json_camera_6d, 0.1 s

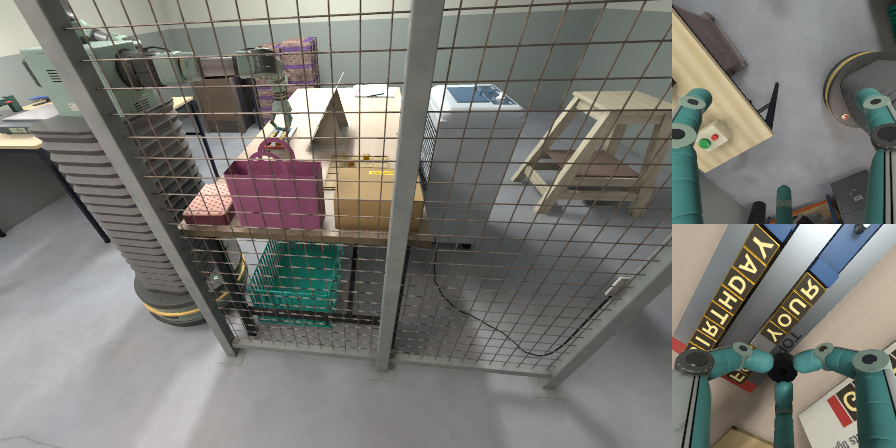R -259 -477 1426, 4 78 62, 100 -5 1, 22, tips 0 -20 132, 16 9 131, -16 9 132. L -1164 -715 1461, 4 78 63, 98 7 -16, 142, tips 0 82 147, 71 -41 147, -71 -41 147. Base. Camera 579, -5 -78 -63
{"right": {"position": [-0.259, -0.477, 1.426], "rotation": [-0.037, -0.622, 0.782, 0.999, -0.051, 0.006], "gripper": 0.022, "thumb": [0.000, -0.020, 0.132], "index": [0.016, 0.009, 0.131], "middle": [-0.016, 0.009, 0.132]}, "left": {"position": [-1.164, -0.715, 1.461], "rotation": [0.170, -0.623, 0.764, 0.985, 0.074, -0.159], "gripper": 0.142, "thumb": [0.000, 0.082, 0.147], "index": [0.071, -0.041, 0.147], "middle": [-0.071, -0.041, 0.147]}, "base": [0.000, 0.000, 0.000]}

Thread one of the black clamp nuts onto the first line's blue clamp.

{"right": {"position": [-0.256, -0.524, 1.490], "rotation": [-0.432, -0.550, 0.715, 0.901, -0.301, 0.313], "gripper": 0.007, "thumb": [0.000, -0.015, 0.129], "index": [0.009, 0.005, 0.127], "middle": [-0.009, 0.003, 0.127]}, "left": {"position": [-1.164, -0.715, 1.461], "rotation": [0.170, -0.623, 0.763, 0.985, 0.074, -0.159], "gripper": 0.142, "thumb": [0.000, 0.082, 0.147], "index": [0.071, -0.041, 0.147], "middle": [-0.071, -0.041, 0.147]}, "base": [0.000, 0.000, 0.000]}
